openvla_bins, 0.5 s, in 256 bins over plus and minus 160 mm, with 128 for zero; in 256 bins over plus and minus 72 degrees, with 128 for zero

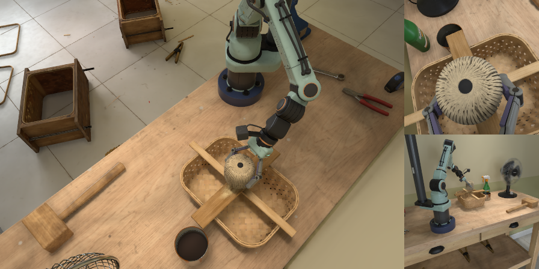R 92 93 737, -49 73 48, -56 -68 46, 71. Camera 854, -4 -54 -84

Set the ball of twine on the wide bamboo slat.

129 132 135 128 128 128 171
